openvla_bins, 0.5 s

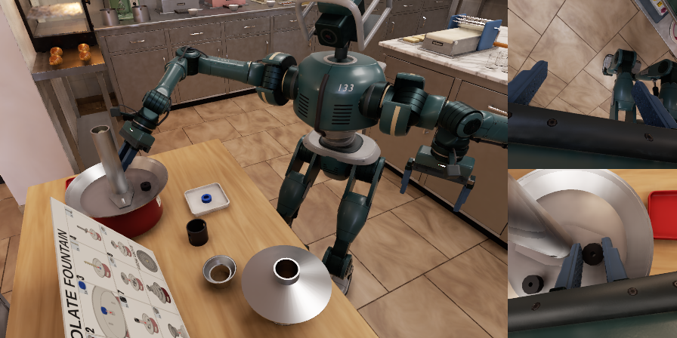R -387 -12 923, -51 86 5, -66 -43 62, 26. L 428 67 776, 2 81 58, -83 -31 47, 110. Base. Camera 668, -2 -81 -58

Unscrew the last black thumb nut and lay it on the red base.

166 138 128 128 128 128 56 128 128 128 128 128 128 255 128 128 128
